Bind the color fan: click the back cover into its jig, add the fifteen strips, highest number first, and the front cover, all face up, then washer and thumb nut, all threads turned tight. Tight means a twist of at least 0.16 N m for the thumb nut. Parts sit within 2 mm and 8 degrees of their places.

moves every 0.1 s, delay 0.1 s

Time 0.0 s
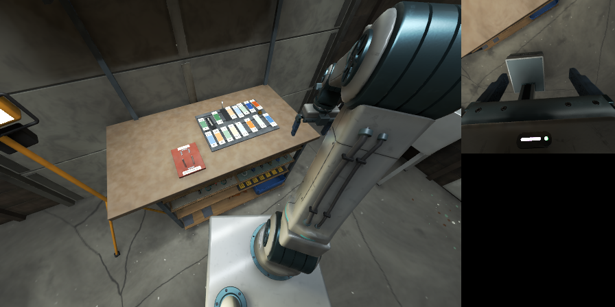C554 R578624361500600500600500502110e545522291

hold
B500500503
B500500509
B500500513
B501500511
B510500504
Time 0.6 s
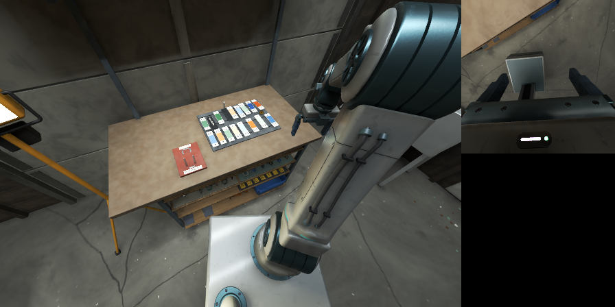C554 R578624361500600500600500502110e545522291

B525500500
B541500499
B551500499
B553500499
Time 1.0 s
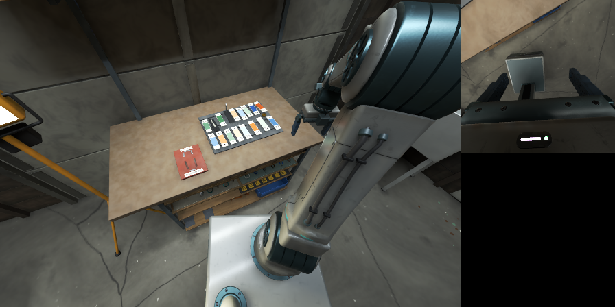C554 R578624361500600500600500502110e545522294

B545500499
B530500500
B512500502
B501500512
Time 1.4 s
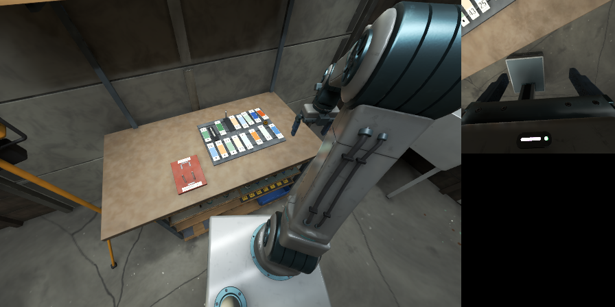C554 R578624361500600499600500502110e545522291

B498500528
R499500500 B499500547
B500500562
B500500571
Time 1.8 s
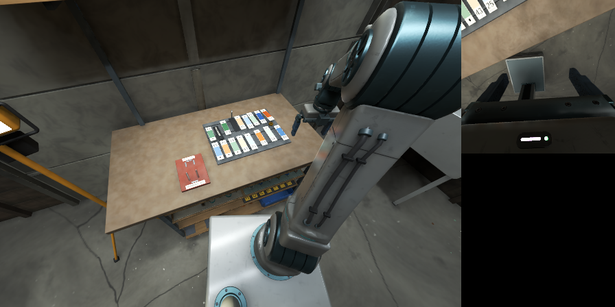C554 R578624361500600500600500502110e545522291

R499499500 B500500574
B500500572
B500500565
B500500553
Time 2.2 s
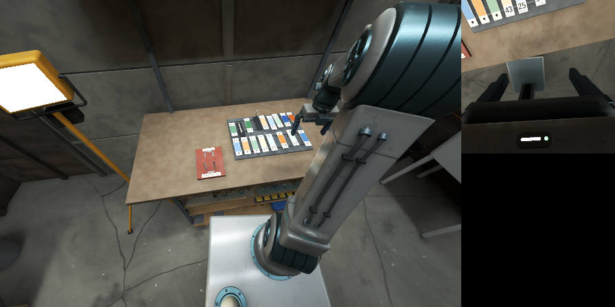C554 R577624361500600500600500502110e545522291

R501500499 B500500537
B501500519
B507500505
R501500500 B520500498
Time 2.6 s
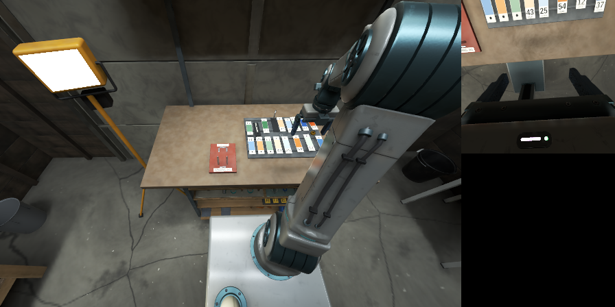C554 R578624361500600500600500502110e545522292

R501501501 B536500498
B548500499
B552500499
B546500500
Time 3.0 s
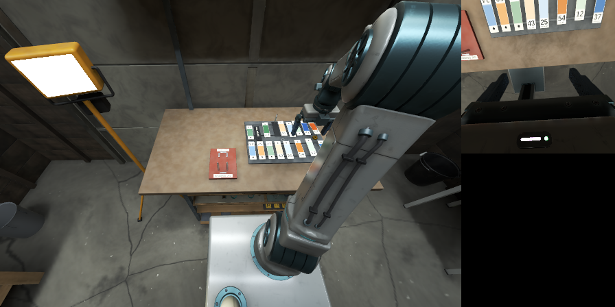C554 R578624361500600500600500502110e545522294

B532500500
hold
hold
hold
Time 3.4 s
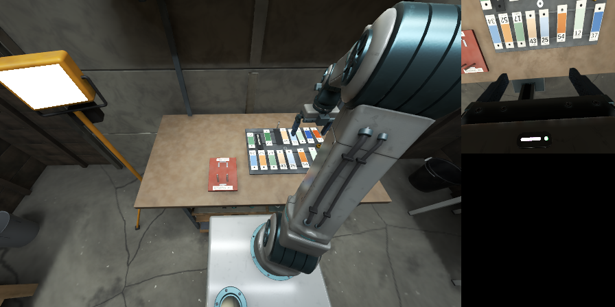C554 R578624361500600499600500502110e545522290

hold
hold
hold
R499500500500500500460
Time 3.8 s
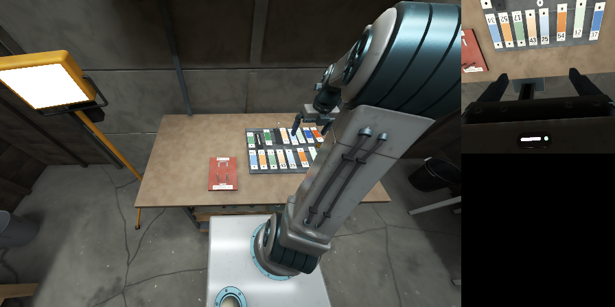C554 R578624361500600499600500502110e545522291

R493501501500500500460
R486502503500500500460
R474504504500500500470
R465507507
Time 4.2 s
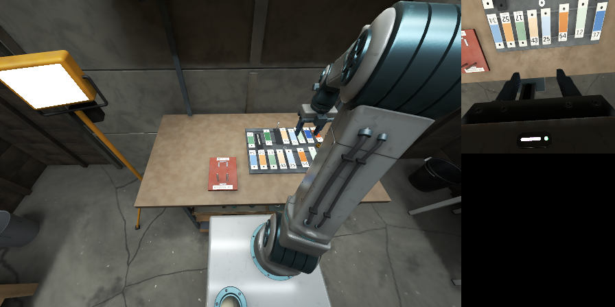C554 R575624361500600500600500502065e545522291

R457513514
R457519522
R469527532
R485532539
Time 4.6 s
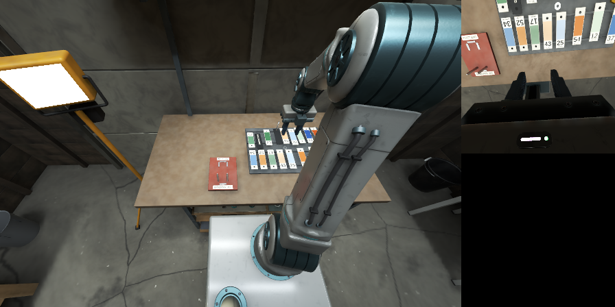C554 R558630368500600499600500502044e542524299

R502535543
R513535544
R520534542
R523534541501499500500
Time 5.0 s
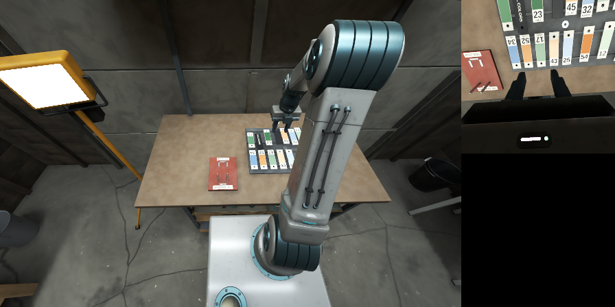C554 R559644385500600499600500502044e545535318

R523535541
R522536542
R518537542
R515538541
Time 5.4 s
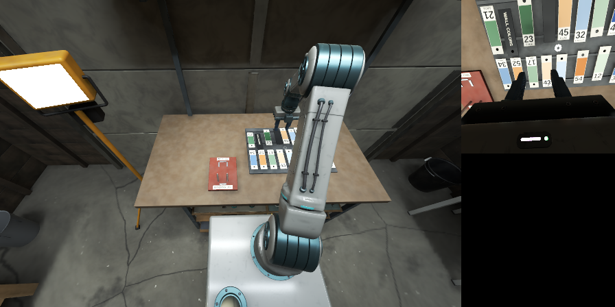C554 R567659402500600499600500503044e551550335

R510540540
R507541538
R502537533
R500530527
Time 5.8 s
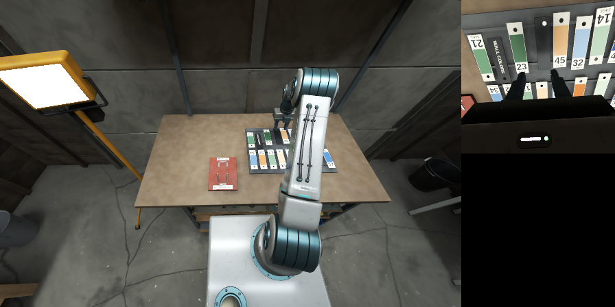C554 R571675417500600499600500503044e553569347

R499521519
R499514512
hold
hold
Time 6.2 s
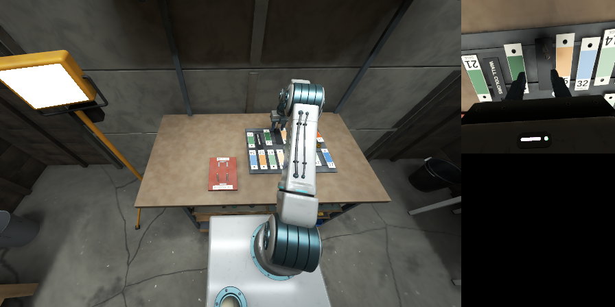C554 R571683424500600499600500503044e553578351

R500499500
hold
hold
R509508499500500498500
R518516498501501496500
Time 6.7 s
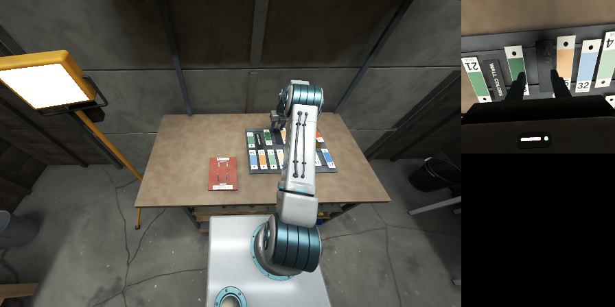C554 R571683424501600500600499503044e553578351

R524521497500501495500
R522519497500501494500
R514516498
R505512499
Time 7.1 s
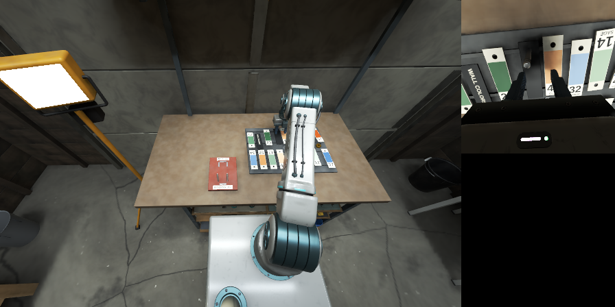C554 R579691423508600500600492502044e554583353

R501508500
R499505500
R496503500
R494502499
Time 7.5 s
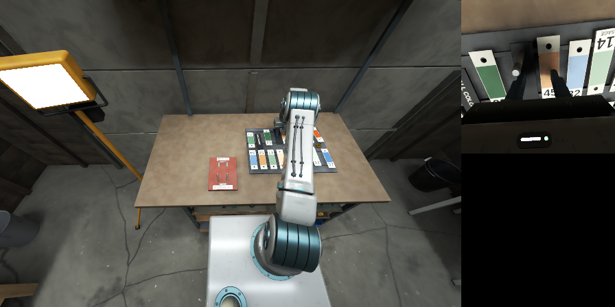C554 R580694423508600500600492502044e554585354

R492502499
R493501500
R496497500
R498492500
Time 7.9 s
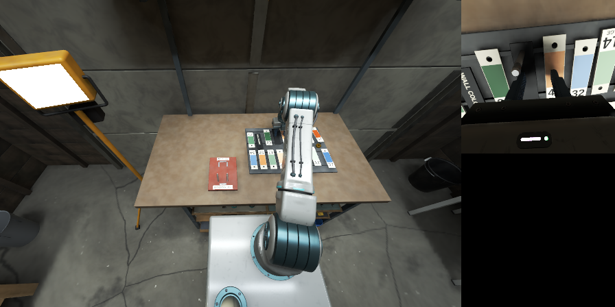C554 R577694423508600500600492502044e553584354

R495490500500500502500
R491491500500500504500
R489493499500500506500
R490493499500500506500
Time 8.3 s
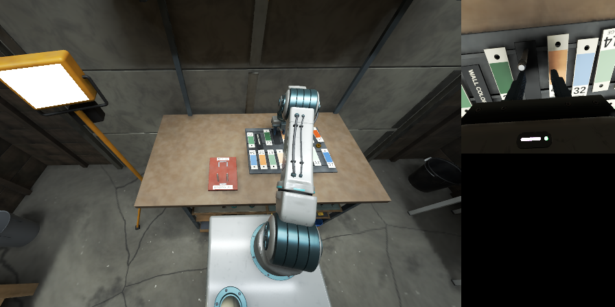C554 R575691423505600500600495502044e554581352

R493495499
hold
hold
hold
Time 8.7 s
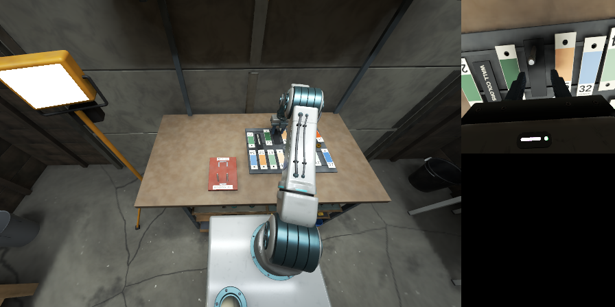C554 R572689423500600500600500502044e555580352

R500504500500499500500
R499508500
R499512501
R500512501
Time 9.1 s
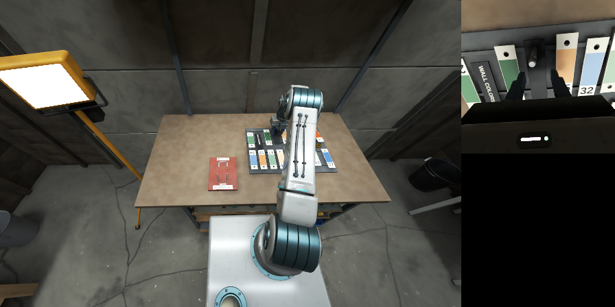C554 R572692423500600500600500503044e555582353

R500511500
R500508500
R500504500
hold
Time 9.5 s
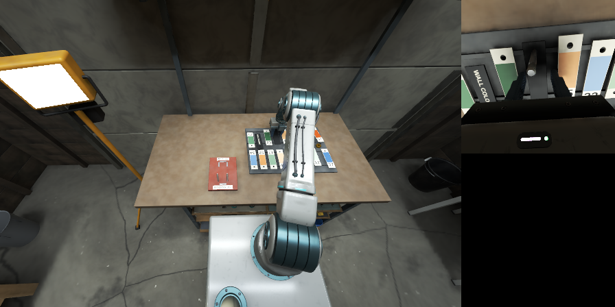C554 R572695423500600500600500503044e555584353

hold
hold
R500500500500500500460
R500500500500500500460
R500500500500500500460
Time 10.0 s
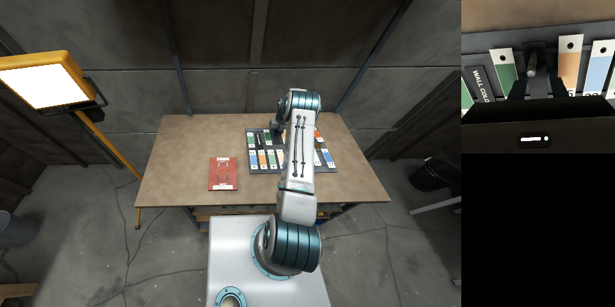C554 R572695423500600500600500503035e555584353

hold
R500496500
R500489500
R497480497
R492471493
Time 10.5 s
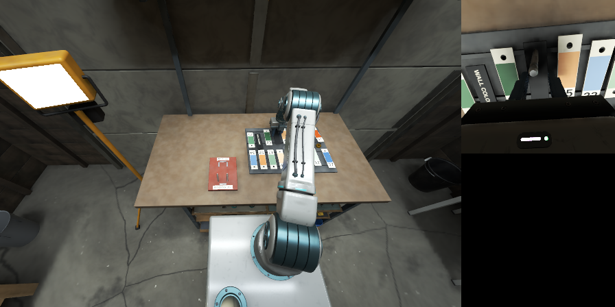C554 R572693423500600500600500503035e555581352

R482470485
R470475475
R460484466
R456488463
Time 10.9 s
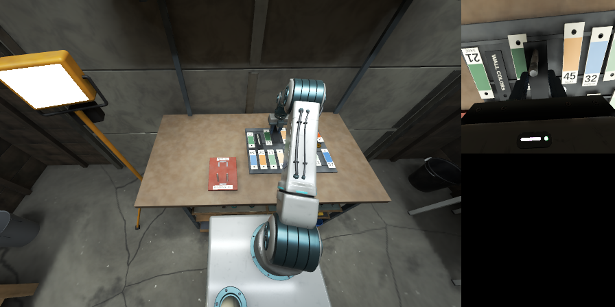C554 R563682415500600500600500503035e548566347

R456489462
R457490463
R456490462
R456490463
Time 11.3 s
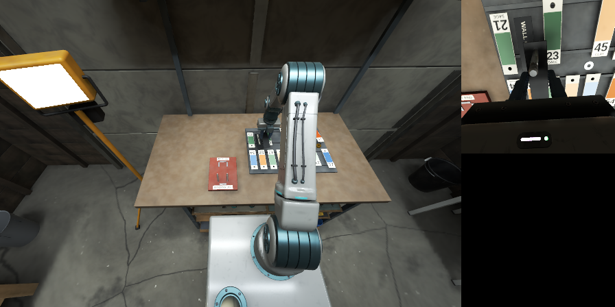C554 R546678401500600501600500503035e538553339

R456490463500500501500
R457490463
R457490463
R456490463
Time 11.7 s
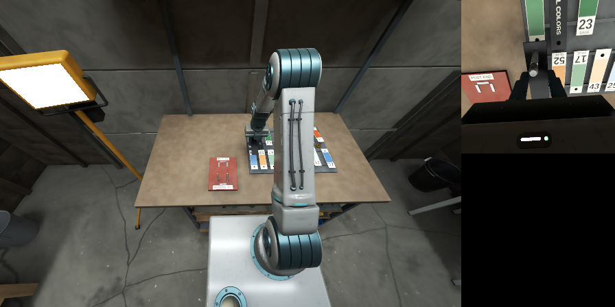C554 R528674386500600501600500503035e529544330

R456493463500501500500
R456496462
R456500462
R455503462
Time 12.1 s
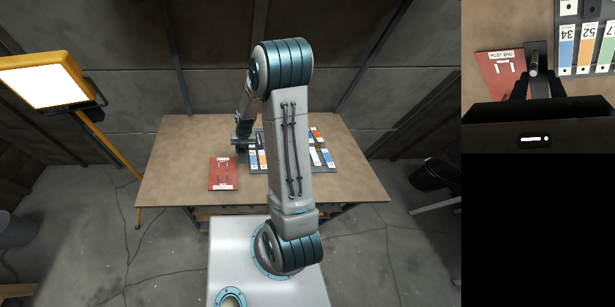C554 R510671371500600501600500502035e518538321

R459505465
R465505470
R474503478
R483502485
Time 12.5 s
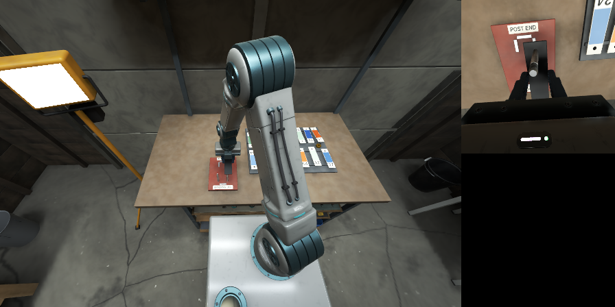C554 R495673358500600501600500502035e509537316

R491501492
R496500497
hold
hold
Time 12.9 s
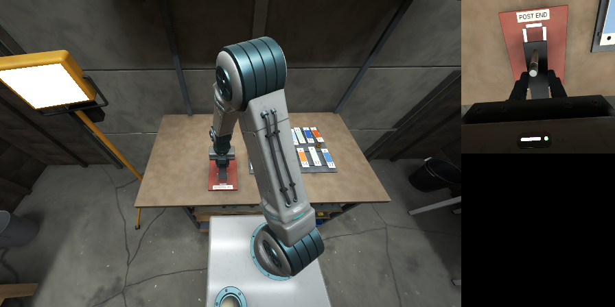C554 R491674355500600501600500502035e508537315

hold
R499501504
R498503508500500499500
R499505511
R500507511
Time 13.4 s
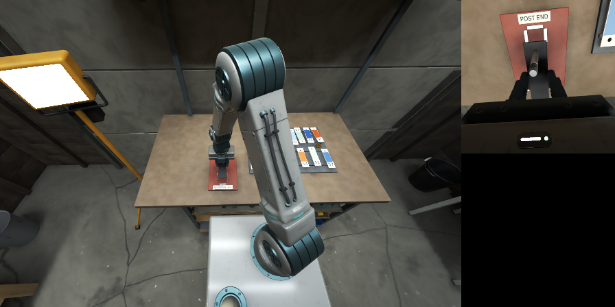C554 R490674357500600501600500502035e506539317

R501510508
R500514505
R499520502
R500524501
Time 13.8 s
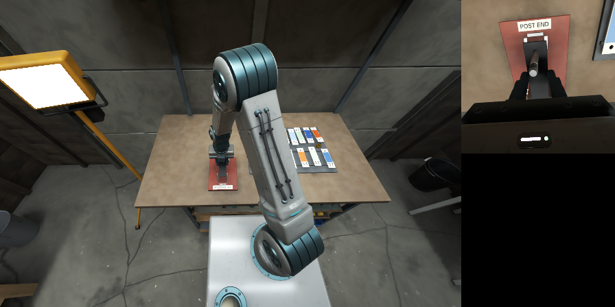C554 R490678360501600501600499502035e506542320

R500527500
R500526500
R500522500
R500517500
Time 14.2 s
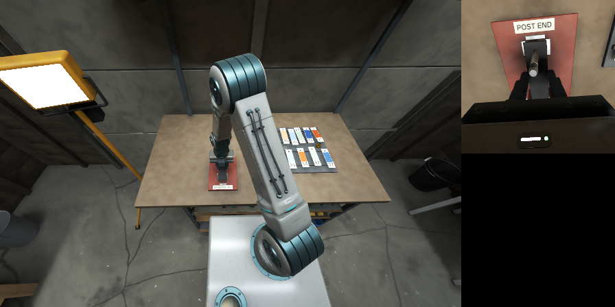C554 R490690360501600501600499502035e502550328

R500511500
R500507500
hold
hold
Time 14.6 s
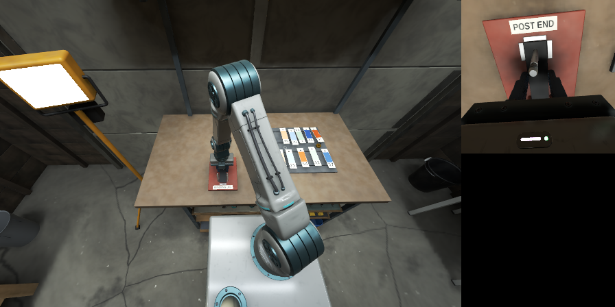C554 R490694360501600501600499502035e501553330

hold
R500501499
R500503499
R501505499
R501505500
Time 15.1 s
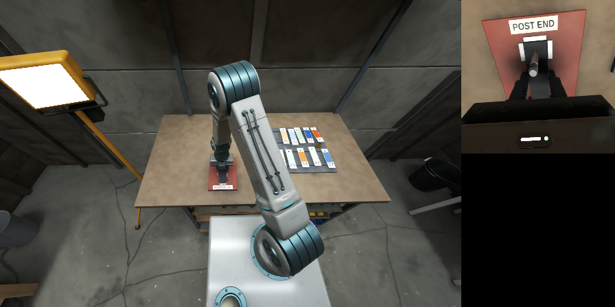C554 R490695360501600501600499502035e501553330

R500507500
R500510500
R500514500
R500516501
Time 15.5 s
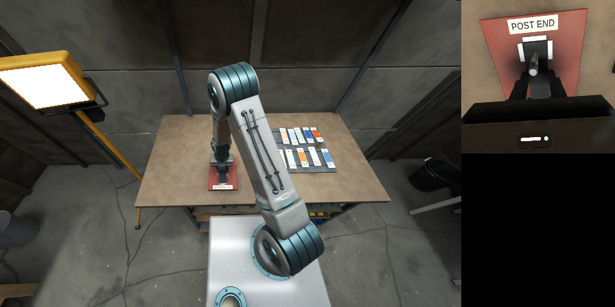C554 R490696360501600501600499502035e501554331

hold
hold
R500511500
R500507500
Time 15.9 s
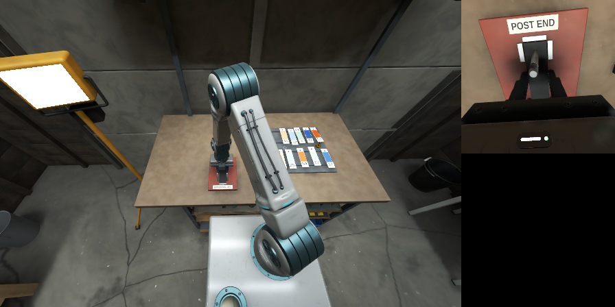C554 R490696361501600501600499502035e501554332

R500503500
R500499500
hold
hold
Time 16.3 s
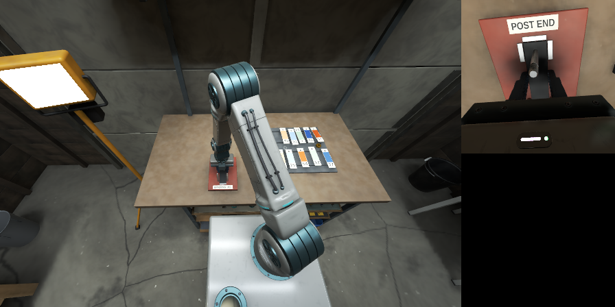C554 R491695359501600501600499502035e501554331

R500499500500500500510
hold
R500499500
hold
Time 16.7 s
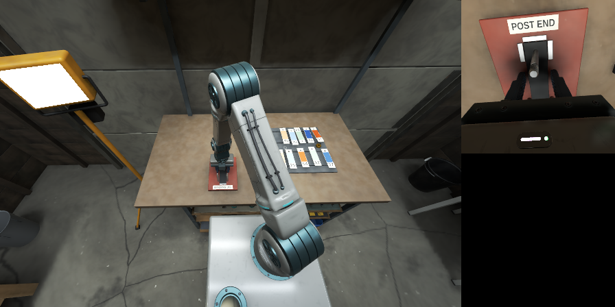C554 R490695360500600501600500502045e501554331

R501499500
R501493500
R500485500
R500473500
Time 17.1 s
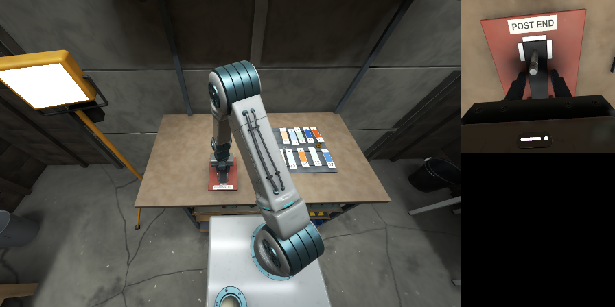C554 R491693360501600500600499502045e502551329

R501463501
R507456503501499500500
R515455506
R530467514502499500500
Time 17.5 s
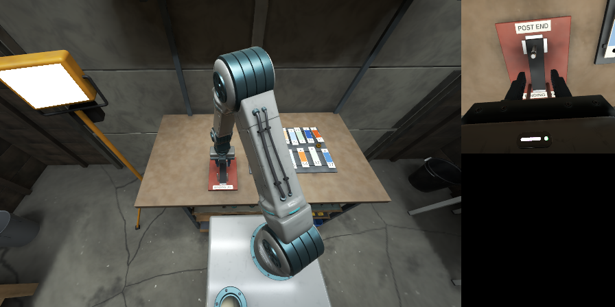C554 R493676361500600502600500503045e508540320

R543483521503500500500
R551496525503500500500
R552499526503500500500
R552501525503499500500
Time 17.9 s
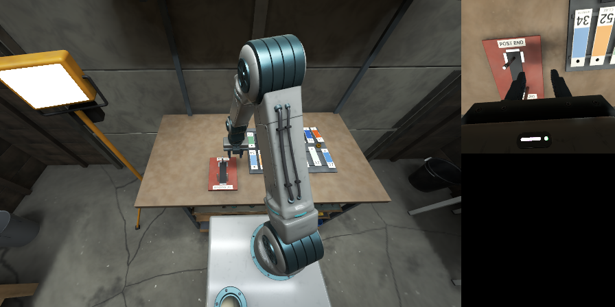C554 R512672370500600505600500503045e520538321

R552503525504499500500
R552505525504499500500
R552505525504500500500
R552505526503500500500
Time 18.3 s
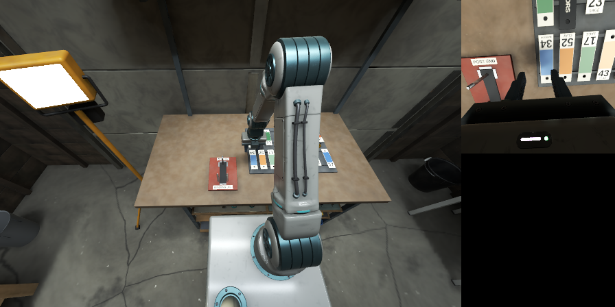C554 R532673380500599510600500504045e533540326

R552505525503499500500
R552505525504499500500
R552505525504499500500
R552505525504499500500
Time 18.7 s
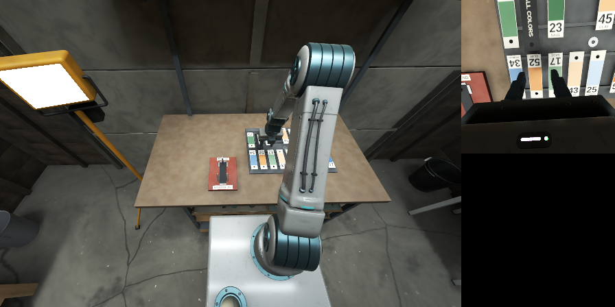C554 R553675390499599515600500505045e548545330

R551505525503499500500
R552505525503500500500
R551505525504500500500
R552505525504500500500
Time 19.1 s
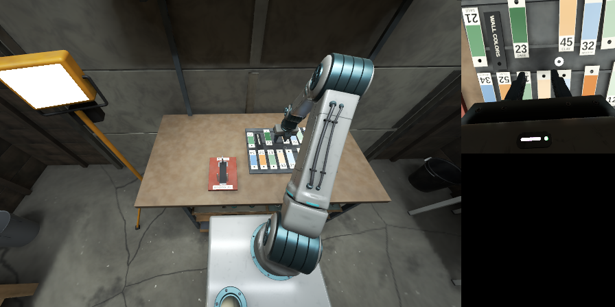C554 R574678400499598519600500506045e562552333

R551504525504499500500
R552504525504499500500
R552505525504499500500
R552505524503500500500
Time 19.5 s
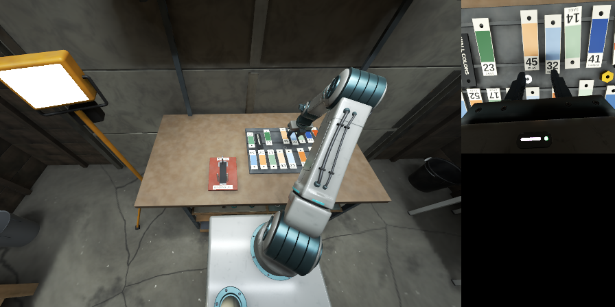C554 R595680409498597524600500507045e576562334

R551505525503500501500
R551505525504499501500
R552505525504499500500
R551508524504499500500
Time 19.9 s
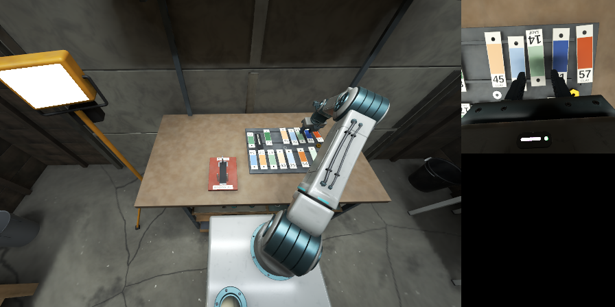C554 R616682419497596528600501508045e587576336

R549511524504500500500
R543514520503500500500
R535513518
R524510512502500499500
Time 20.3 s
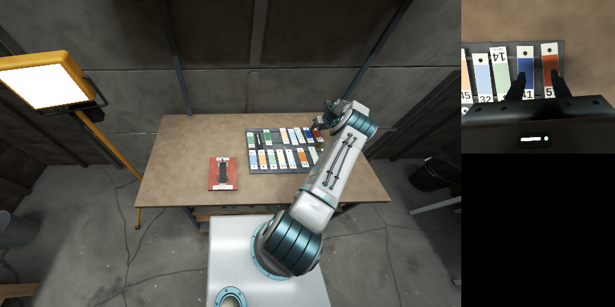C554 R633687427496595531600501509045e594598339

R516507508
R508502504
hold
R500499501500500500500
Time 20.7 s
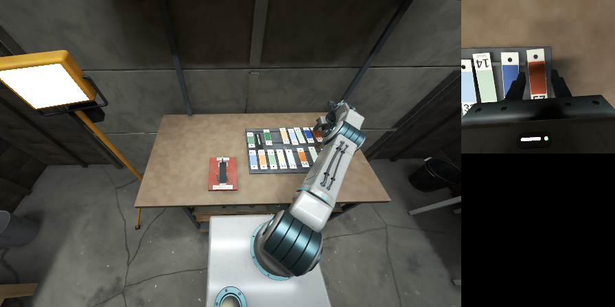C554 R637689429497595532600500509045e594606340

R500499500
hold
R499503501
R499509504
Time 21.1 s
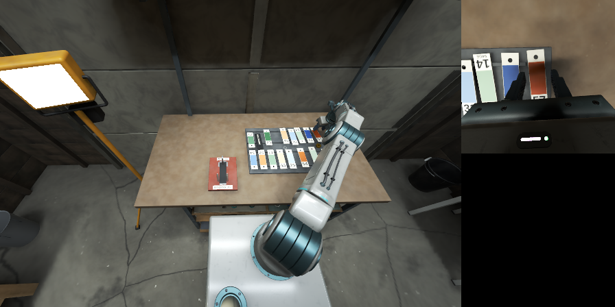C554 R637689430497595532600500509045e594607340

R498514506
R499515507
R500511505
R500509502
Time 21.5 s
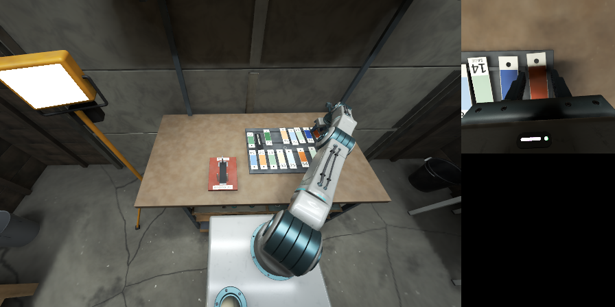C554 R637694432497595532600500509045e592617342

R500506501
hold
hold
hold
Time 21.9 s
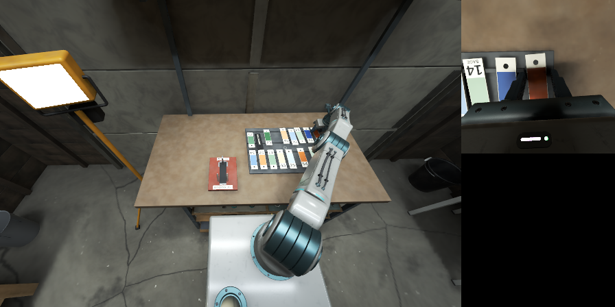C554 R637696432497595532600500509045e591620342

R499500499500499500480
hold
R500500500500500500500
hold
R500499500
